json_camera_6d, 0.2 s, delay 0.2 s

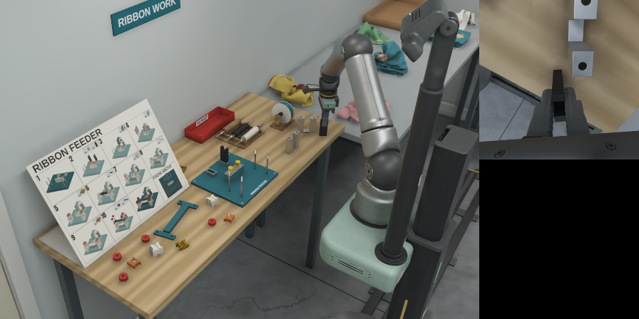R 339 -150 2130, -1 81 58, -3 -58 81, 11. Base. Camera 1174, 1 -81 -58
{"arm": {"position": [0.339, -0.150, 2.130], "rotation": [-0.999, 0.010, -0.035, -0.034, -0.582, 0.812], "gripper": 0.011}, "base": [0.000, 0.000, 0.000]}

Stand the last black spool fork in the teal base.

{"arm": {"position": [0.334, -0.192, 2.095], "rotation": [-1.000, 0.005, -0.027, -0.025, -0.583, 0.812], "gripper": 0.008}, "base": [0.000, 0.000, 0.000]}
